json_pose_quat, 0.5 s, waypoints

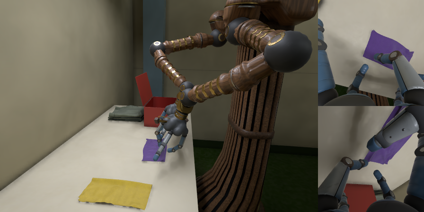R 413 166 75, 36 -10 -93, 90 -24 37, 30, tips 0 -25 179, 146 0 158, 0 25 179, -143 0 160. L 413 378 75, 36 -11 -93, 89 -25 37, 31, tips 0 25 179, 146 0 157, 0 -25 179, -146 0 158. Base. Camera 374 1265 534, 8 -96 -27, -100 -9 2
{"right": {"position": [0.413, 0.166, 0.075], "rotation": [0.151, 0.779, 0.598, 0.116], "gripper": 0.030, "thumb": [0.000, -0.025, 0.179], "index": [0.146, 0.000, 0.158], "middle": [0.000, 0.025, 0.179], "ring": [-0.143, 0.000, 0.160]}, "left": {"position": [0.413, 0.378, 0.075], "rotation": [0.153, 0.784, 0.591, 0.113], "gripper": 0.031, "thumb": [0.000, 0.025, 0.179], "index": [0.146, 0.000, 0.157], "middle": [0.000, -0.025, 0.179], "ring": [-0.146, 0.000, 0.158]}, "base": [0.000, 0.000, 0.000]}

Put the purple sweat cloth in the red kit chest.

{"right": {"position": [0.436, 0.175, 0.169], "rotation": [0.060, 0.754, 0.653, 0.045], "index": [0.145, 0.000, 0.158], "ring": [-0.147, 0.000, 0.157]}, "left": {"position": [0.439, 0.493, 0.173], "rotation": [0.061, 0.789, 0.610, 0.045], "ring": [-0.145, 0.000, 0.158]}}
